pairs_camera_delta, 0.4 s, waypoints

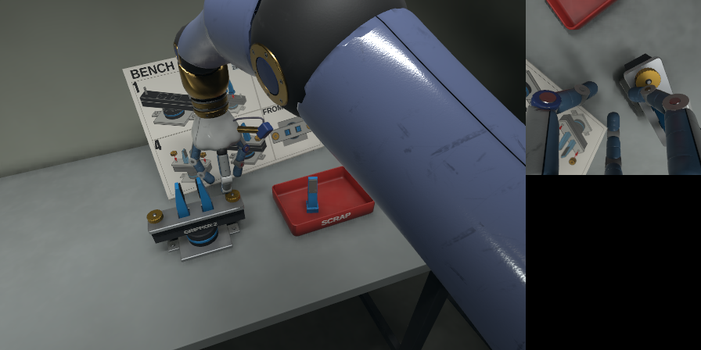R -74 7 638, 8 78 62, -68 50 -54, 43, tips 0 -31 147, 20 18 145, -27 15 146. Camera 492, -8 -78 -62

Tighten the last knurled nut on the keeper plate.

position x=+21 y=+7 z=-11 rotation rx=+0.2 ry=-0.1 rz=-0.2 grip=+1 thumb thumb_x=+0 thumb_y=+0 thumb_z=+0 index index_x=+8 index_y=-6 index_z=+1 middle middle_x=+0 middle_y=+0 middle_z=+0
